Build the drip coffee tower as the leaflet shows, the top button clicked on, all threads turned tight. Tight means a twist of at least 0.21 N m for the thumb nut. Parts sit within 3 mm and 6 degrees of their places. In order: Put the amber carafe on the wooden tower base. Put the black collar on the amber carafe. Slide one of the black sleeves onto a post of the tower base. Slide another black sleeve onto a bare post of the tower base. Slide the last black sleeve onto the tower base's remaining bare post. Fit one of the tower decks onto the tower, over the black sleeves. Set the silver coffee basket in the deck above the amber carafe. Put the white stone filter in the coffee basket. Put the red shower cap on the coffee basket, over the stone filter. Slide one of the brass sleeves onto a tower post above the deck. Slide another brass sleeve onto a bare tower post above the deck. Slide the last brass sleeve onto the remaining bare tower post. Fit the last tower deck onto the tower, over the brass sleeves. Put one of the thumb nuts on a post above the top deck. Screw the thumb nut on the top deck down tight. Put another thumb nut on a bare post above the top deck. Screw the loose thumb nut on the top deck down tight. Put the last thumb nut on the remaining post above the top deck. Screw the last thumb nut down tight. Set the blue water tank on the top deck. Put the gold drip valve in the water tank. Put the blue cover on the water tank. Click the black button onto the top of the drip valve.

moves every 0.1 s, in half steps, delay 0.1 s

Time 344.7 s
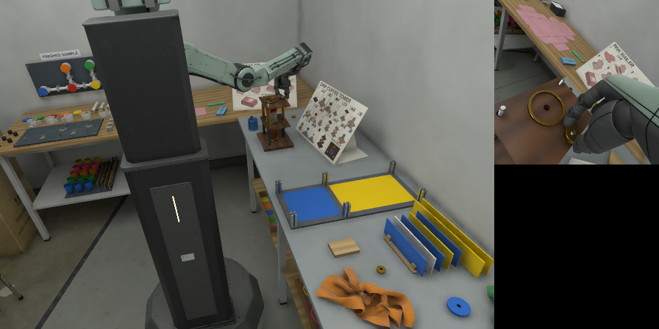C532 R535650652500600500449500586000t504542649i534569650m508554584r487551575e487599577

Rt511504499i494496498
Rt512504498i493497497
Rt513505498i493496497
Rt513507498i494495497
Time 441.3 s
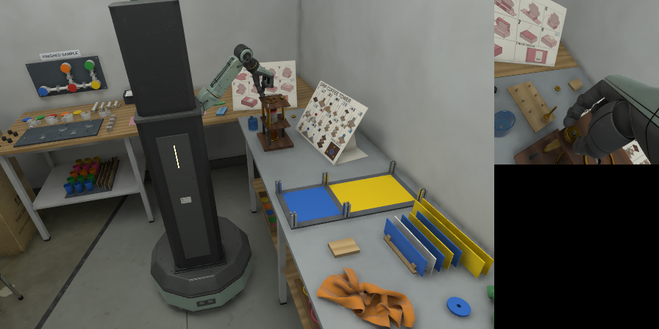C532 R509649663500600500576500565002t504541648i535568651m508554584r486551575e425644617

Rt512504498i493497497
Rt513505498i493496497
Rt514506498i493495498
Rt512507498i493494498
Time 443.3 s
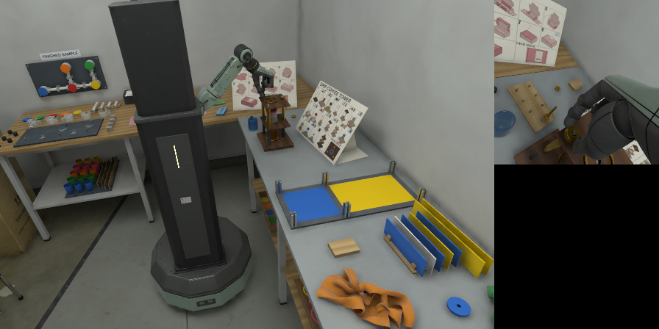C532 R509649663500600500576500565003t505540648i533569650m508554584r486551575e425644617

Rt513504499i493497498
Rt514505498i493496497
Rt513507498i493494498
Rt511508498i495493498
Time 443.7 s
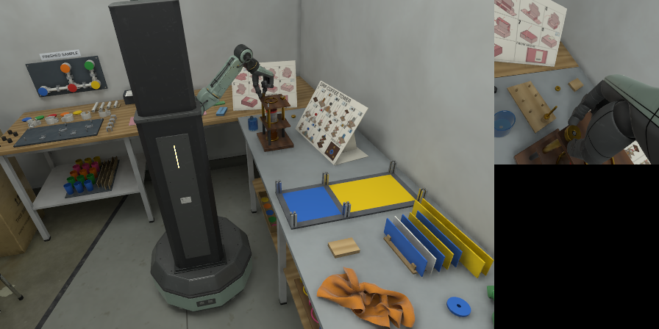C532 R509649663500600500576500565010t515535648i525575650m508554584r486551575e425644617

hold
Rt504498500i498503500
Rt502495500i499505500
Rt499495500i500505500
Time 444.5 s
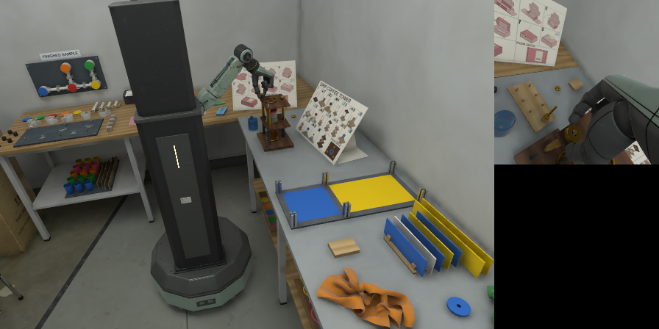C532 R509649663500600500576500565013t507534649i534577651m508554584r486551575e425644617

Rt496509499i503491499
Rt505509499i497491498
Rt508509499i494490498
Rt509506500i496494499
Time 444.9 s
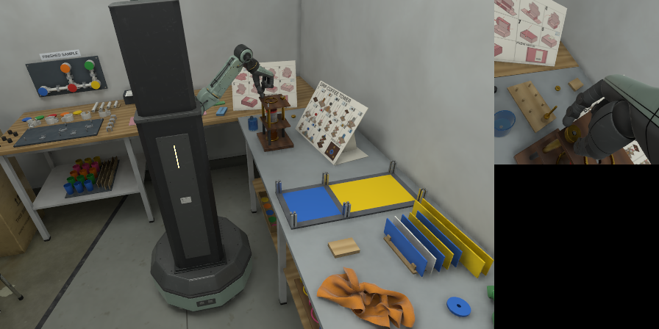C532 R509649663500600500576500565000t503542648i536568650m508554584r486551575e425644617

Rt508505500i496495499
Rt509504500i495496498
Rt511504499i494497498
Rt513504498i493497497
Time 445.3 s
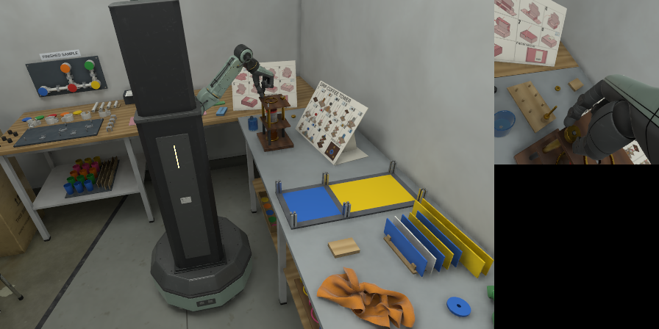C532 R509649663500600500576500565004t506540648i533570651m508554584r486551575e425644617

Rt513504498i492496497
Rt513506498i492495498
Rt512508498i494493498
Rt510509498
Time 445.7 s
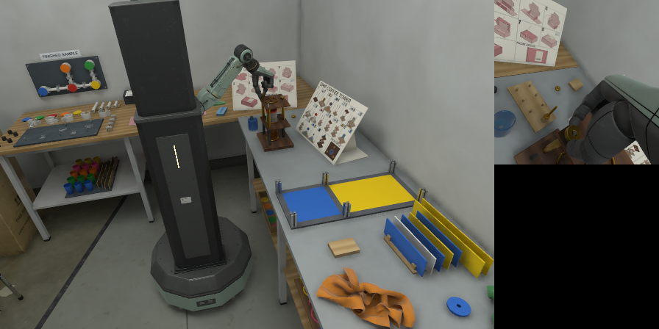C532 R509649663500600500576500565011t516535648i523575651m508554584r486551575e425644617

Rt505499500i498501500
Rt503496500i499504500
Rt501495500i499505500
Rt495497500i504503500
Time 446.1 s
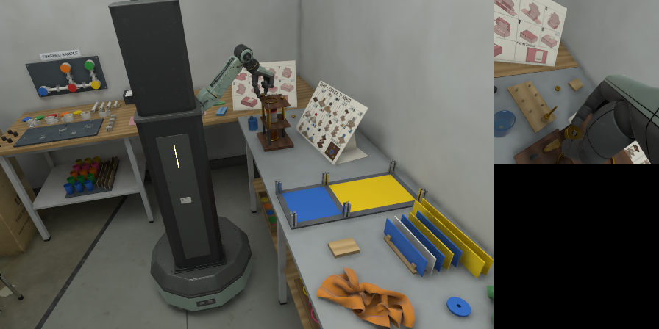C532 R509649663500600500576500565016t521532648i521579651m508554584r486551575e425644617

Rt487501500i511499500
Rt482507500i516494500
Rt484509499i514491499
Rt493510499i507491499
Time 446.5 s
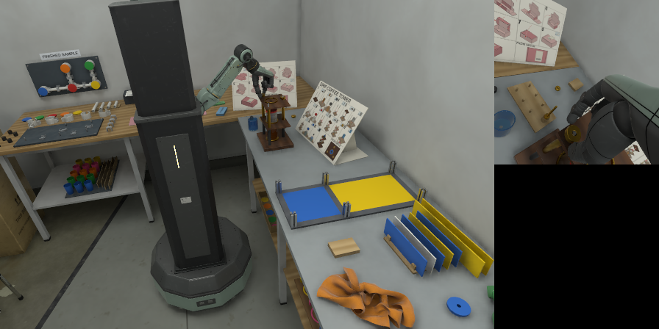C532 R509649663500600500576500565010t503536649i537574651m508554584r486551575e425644617

Rt502510500i499491499
Rt507510499i494490498
Rt509506500i495493498
Ri496495499
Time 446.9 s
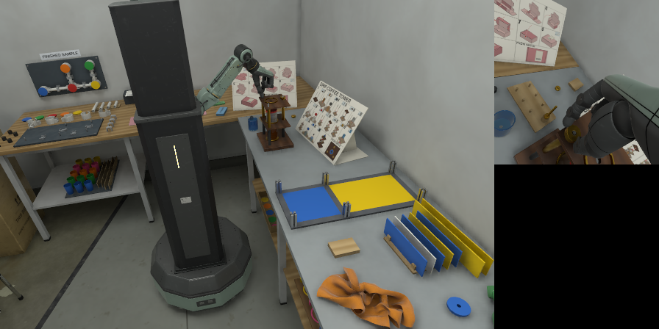C532 R509649663500600500576500565000t504542648i536568650m508554584r486551575e425644617

Rt509504499i496496498
Rt510504499i494497498
Rt512504499i493497498
Rt513504499i492496498
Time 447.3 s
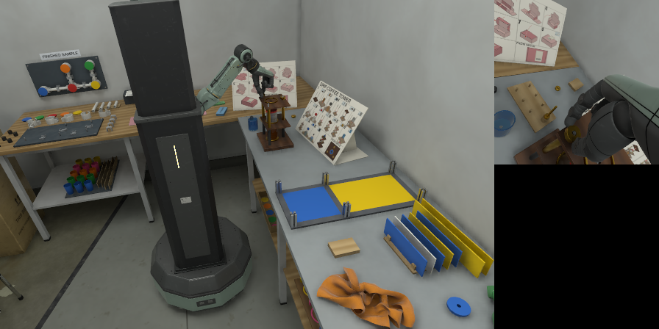C532 R509649663500600500576500565005t507538648i531571650m508554584r486551575e425644617

Rt513506498i492495497
Rt512507498i493494498
Rt511508498
Rt506500500i497501500
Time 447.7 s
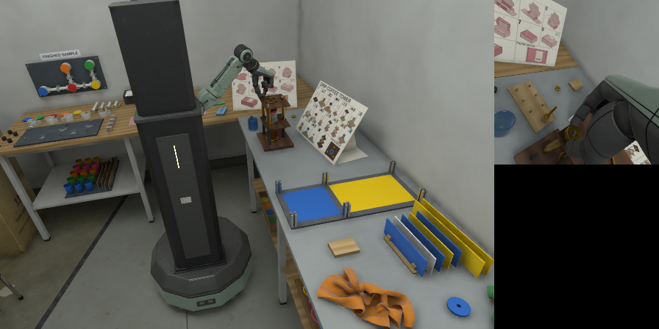C532 R509649663500600500576500565011t518535649i522575651m508554584r486551575e425644617

Rt504497500i499503500
Rt501495500i499505500
Rt498496499i502504499
Rt490499500i509501500
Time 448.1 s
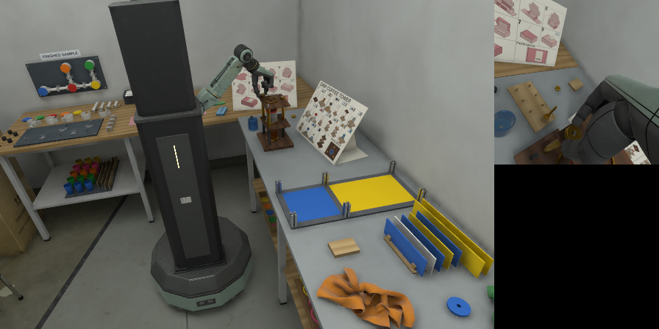C532 R509649663500600500576500565017t521530649i521580650m508554584r486551575e425644617

Rt484505500i515496500
Rt483509500i516491500
Rt489510499i509491499
Rt498510499i501491499
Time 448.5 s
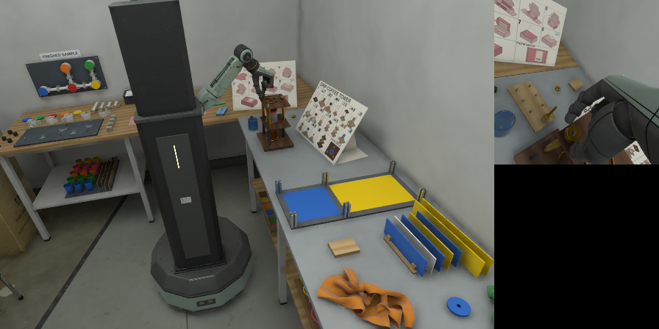C532 R509649663500600500576500565007t502538648i539572650m508554584r486551575e425644617

Rt505510499i495491498
Rt508509499i494491498
Rt508505500i496495499
Rt508504500i496495499
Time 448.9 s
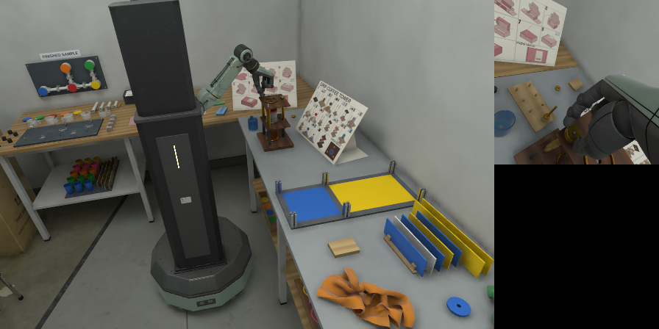C532 R509649663500600500576500565000t504542648i535568650m508554584r486551575e425644617

Rt509504499i495496498
Rt511504499i494497498
Rt513504499i493497498
Rt514505499i493496498
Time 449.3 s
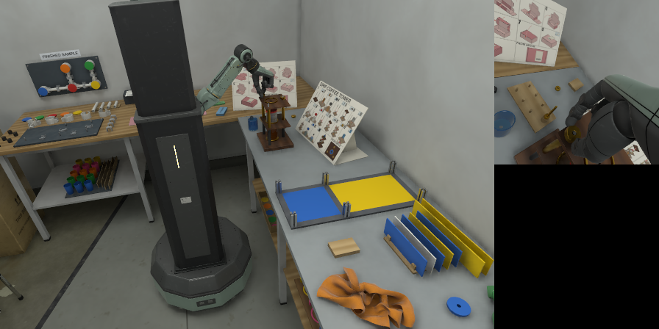C532 R509649663500600500576500565007t508537648i530572651m508554584r486551575e425644617

Rt513506498i493495498
Rt511508497i494493497
Rt509509497
Rt504499500i498502500
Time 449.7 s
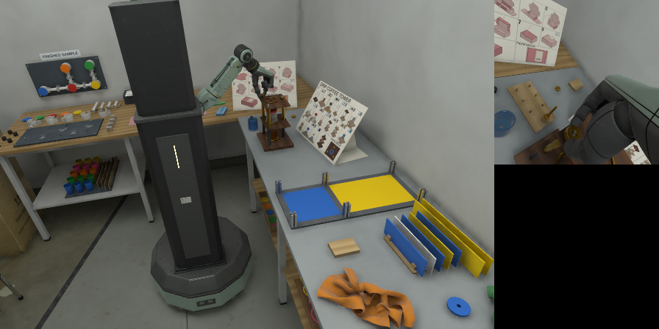C532 R510649663500600500576500565011t519535648i521575650m508554584r486551575e425644617

Rt502496500i499505500
Rt500495500i500505500
Rt494497500i506502500
Rt486502500i513498500
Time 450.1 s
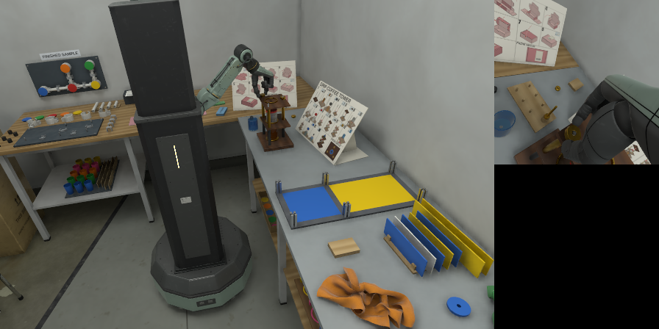C532 R509649663500600500576500565018t519530648i522580650m508554584r486551575e425644617

Rt482508500i516493500
Rt486510500i513491500
Rt495510499i505491499
Rt503510499i497491498
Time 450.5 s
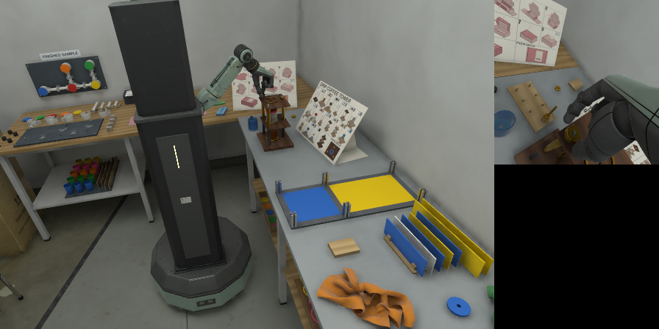C532 R509649663500600500576500565004t501539648i539571650m508554584r486551575e425644617

Rt508509499i494490498
Rt508506500i495494499
Rt508505500i496495499
Rt509504500i495496498
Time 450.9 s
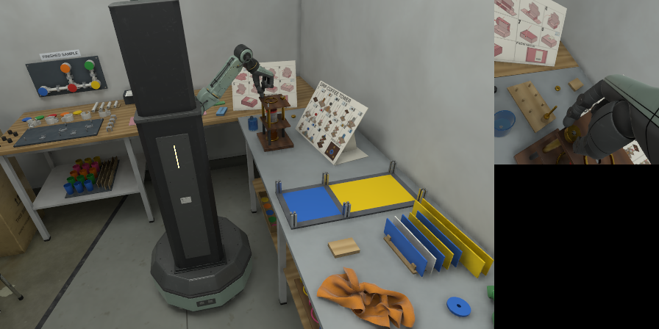C532 R509649663500600500576500565001t504541648i535568650m508554584r486551575e425644617

Rt510504499i494497498
Rt512504498i493497497
Rt514505498i493496497
Rt514506498i493495498
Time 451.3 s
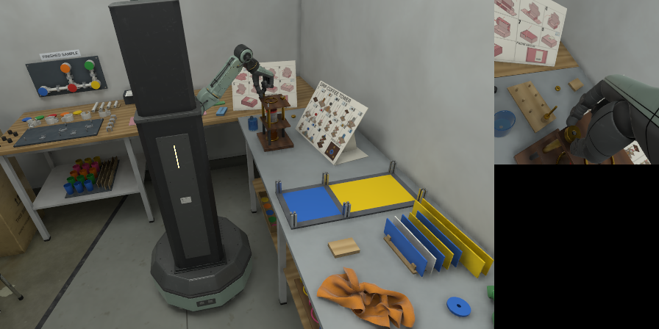C532 R509649663500600500576500565008t510537648i528573650m508554584r486551575e425644617

Rt512507498i493494498
Rt510509498
Rt505499500i497501500
Rt503497500i499504500
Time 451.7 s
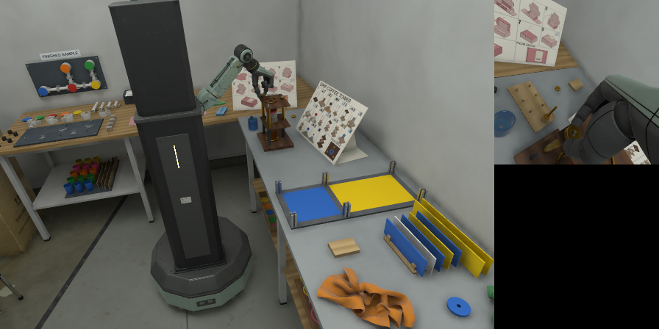C532 R509649663500600500576500565012t520534649i521576650m508554584r486551575e425644617

Rt501495500i499505500
Rt496497500i503503500
Rt488500500i510500500
Rt483506500i516495500
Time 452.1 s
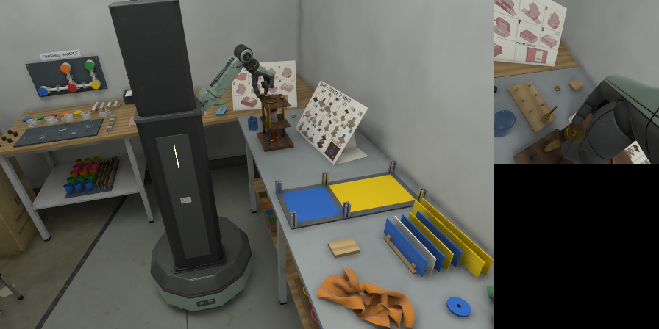C532 R509649663500600500576500565017t516530649i524580651m508554584r486551575e425644617

Rt483509500i515491500
Rt491509499i508491499
Rt500510499i500491499
Rt507510499i495491498
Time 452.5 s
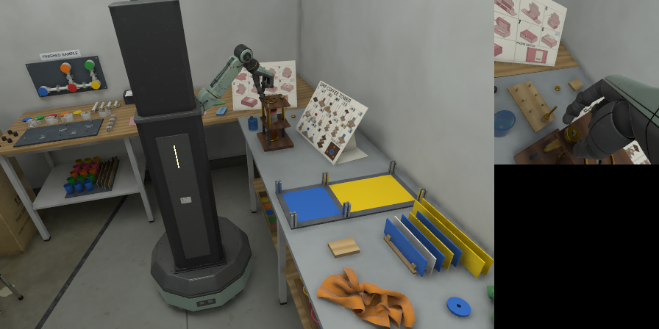C532 R509649663500600500576500565002t501541648i538570650m508554584r486551575e425644617

Rt508509499i494491498
Rt508505500i496495499
Rt509504499i496496498
Rt510504499i495496498
Rt512504499i494497498
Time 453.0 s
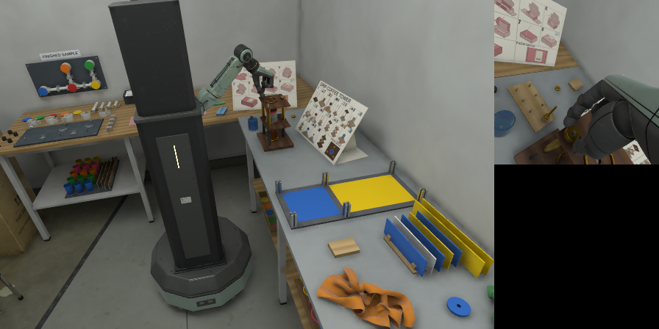C532 R509649663500600500576500565002t505540648i534569650m508554584r486551575e425644617

Rt513504499i493496498
Rt513505498i492496497
Rt513507498i493494498
Rt511508498i495493498
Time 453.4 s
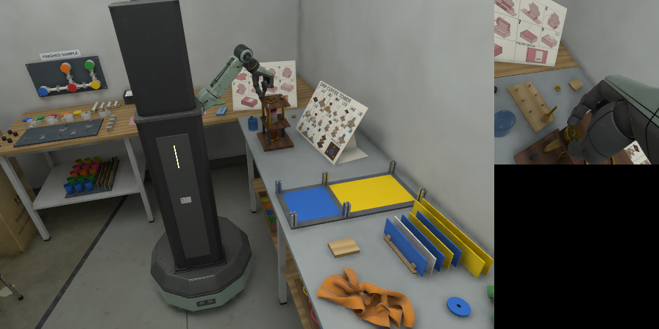C532 R509649663500600500576500565010t514535648i526574650m508554584r486551575e425644617

R500500500
Rt504498500i498503500
Rt502495500i499505500
Rt499495500i500505500
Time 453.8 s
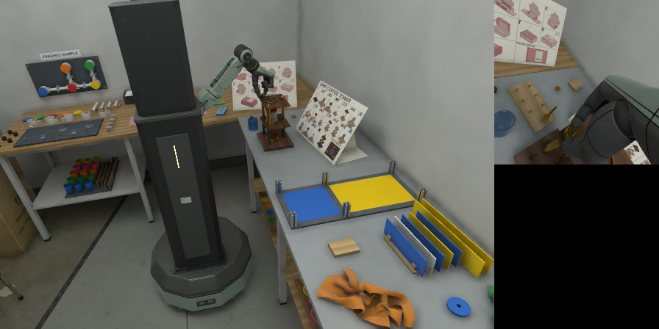C532 R510649663500600500576500565013t521533649i521577651m508554584r486551575e425644617

Rt492498500i507502500
Rt485504500i514497500
Rt482509499i516492499
Rt487510499i511491499
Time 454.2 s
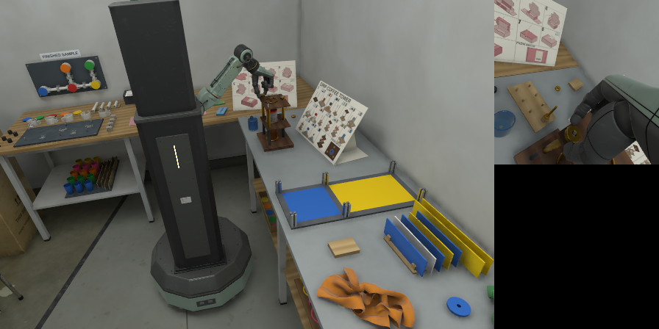C532 R510649663500600500576500565015t510532649i531578651m508554584r486551575e425644617

Rt496509499i503491499
Rt505509500i497491499
Rt508509500i494490498
Rt508506500i495494499
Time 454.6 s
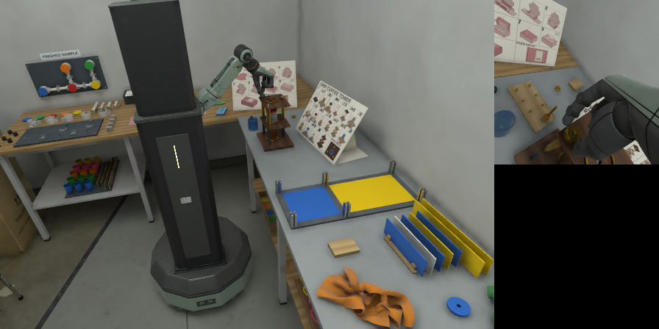C532 R510649663500600500576500565000t503541648i537567650m508554584r486551575e425644617

Rt508505500i495496499
Rt509504499i495496498
Rt511504499i494497498
Rt513504498i494497497
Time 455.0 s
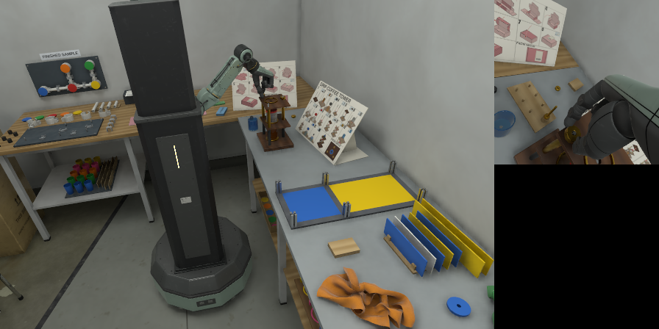C532 R509649663500600500576500565003t505540648i533569651m508554584r486551575e425644617

Rt514505498i493496497
Rt513506498i493495498
Rt512508498i494494498
hold
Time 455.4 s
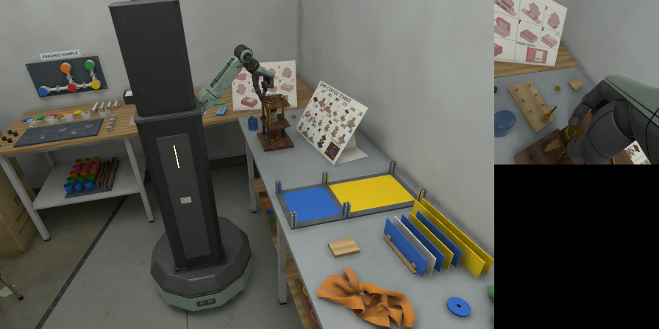C532 R510649663500600500576500565011t515535648i524575650m508554584r486551575e425644617

Rt505499500i498502500
Rt503496500i499504500
Rt501495500i499505500
Rt495497500i504503500
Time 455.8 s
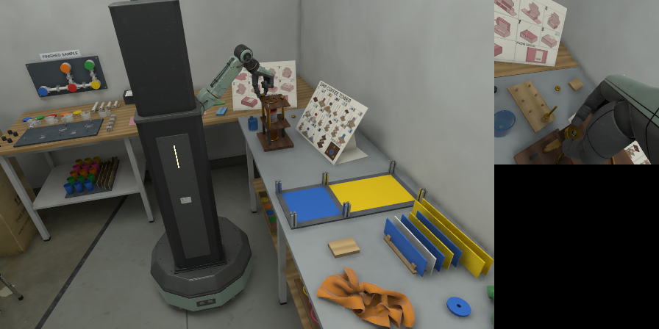C532 R510649663500600500576500565015t521532648i521578650m508554584r486551575e425644617

Rt487501500i511499500
Rt482507500i516494500
Rt484510500i514491500
Rt493510499i507491499
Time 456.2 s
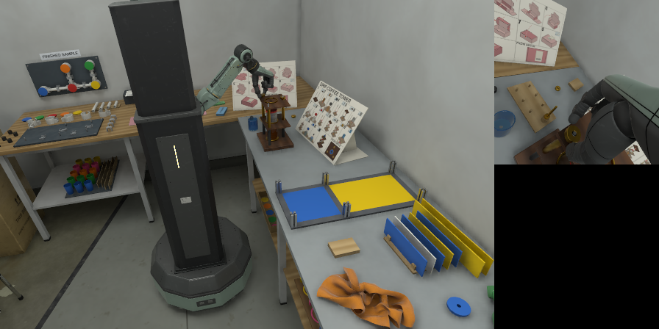C532 R510649663500600500576500565013t506534649i535576651m508554584r486551575e425644617

Rt502510499i499491498
Rt507510499i494490498
Rt509506500i494493499
Ri496495499
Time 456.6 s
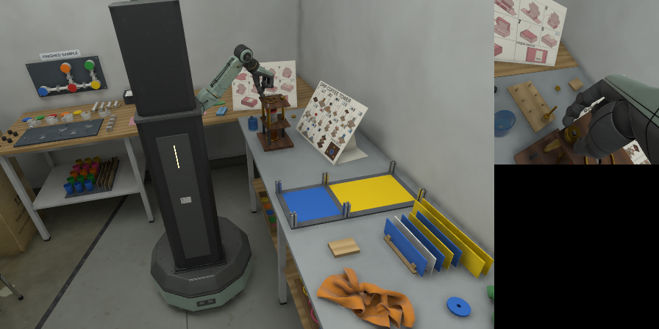C532 R509649663500600500576500565000t503542648i536567650m508554584r486551575e425644617

Rt509504499i496496498
Rt510504499i494497498
Rt512504499i493497498
Rt513505499i492497498
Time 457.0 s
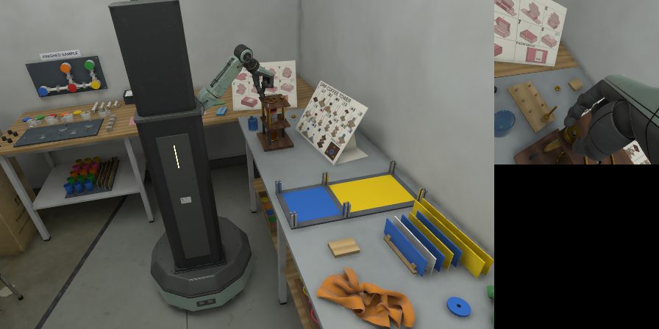C532 R510649663500600500576500565004t506539648i532570650m508554584r486551575e425644617

Rt514506498i493495498
Rt513507498i494494498
Rt511509498i496493498
Rt506500500i497501500
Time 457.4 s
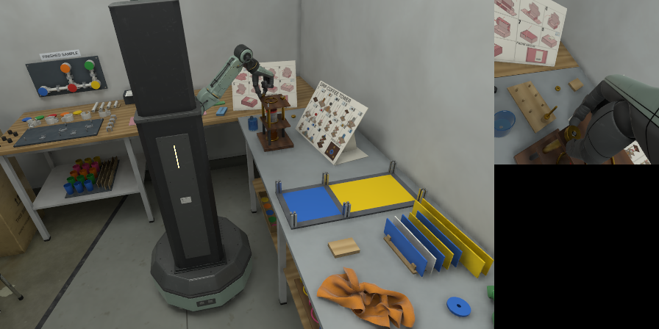C532 R510649663500600500576500565011t517534649i523575651m508554584r486551575e425644617

Rt503498499i498504499
Rt502496499i499505499
Rt498496499i502504499
Rt490499500i508501500
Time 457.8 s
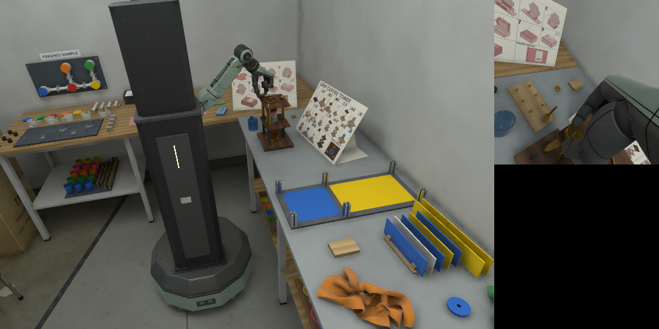C532 R509649663500600500576500565016t521532648i521579650m508554584r486551575e425644617

Rt484504500i515496500
Rt483509500i516491500
Rt489510500i510491500
Rt498510500i501491500
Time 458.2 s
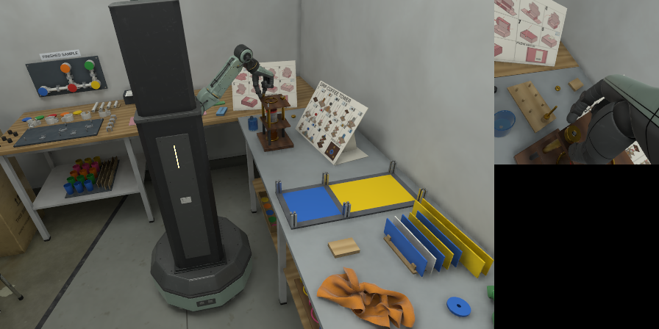C532 R509649663500600500576500565009t503536648i538574650m508554584r486551575e425644617

Rt505510500i495491499
Rt508509499i494491498
Rt509505500i496495499
Ri496496498
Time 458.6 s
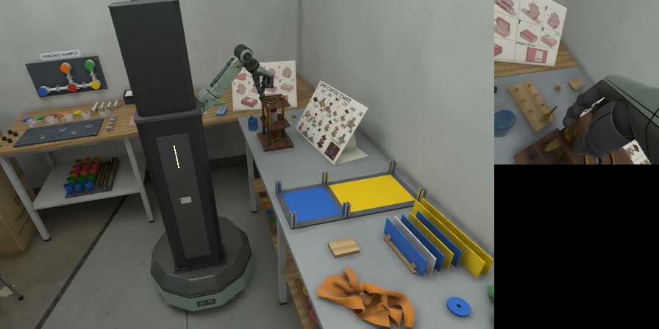C532 R509649663500600500576500565000t503542648i536568650m508554584r486551575e425644617

Rt510504499i495496498
Rt511504499i494497498
Rt513504498i493497497
Rt513505498i492496497
